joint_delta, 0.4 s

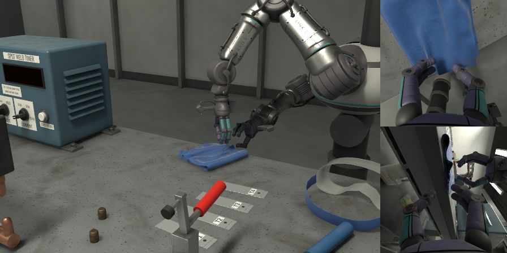R joints 55 11 86 93 -144 -1 24, 266 180 865, 7 99 -14, 9 13 99, 22, tips 0 -17 96, 8 16 97, -8 16 97. L joints 140 -14 -28 122 37 -34 91, 269 271 898, -8 11 -99, 75 -65 -13, 23, tips 0 18 96, 8 -17 97, -8 -17 97. Torso joints 288. Camera -191 1132 1272, 51 -79 -33, -84 -54 -2

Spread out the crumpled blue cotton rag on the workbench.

R500500500499500500500499i500500500m500500500 L489451594431295489580501t500500500i500500500m500500500
